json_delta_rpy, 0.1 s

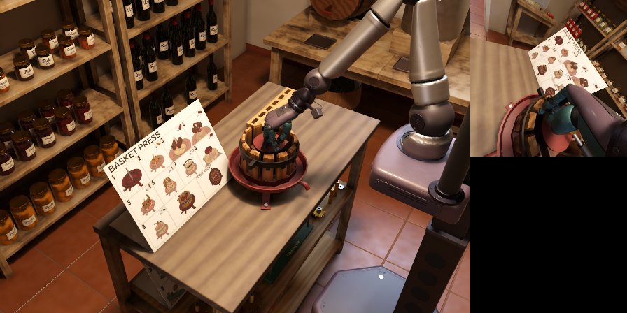R 440 180 204, 0 0 -100, 69 72 0, 0, tips 16 50 118, 28 50 126, 5 49 124, -10 42 60, -22 40 55. Base. Camera -136 1162 1119, 46 -61 -65, -80 -60 0

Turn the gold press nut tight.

{"arm": {"position": {"x": 2.9, "y": 2.7, "z": -0.1}}}
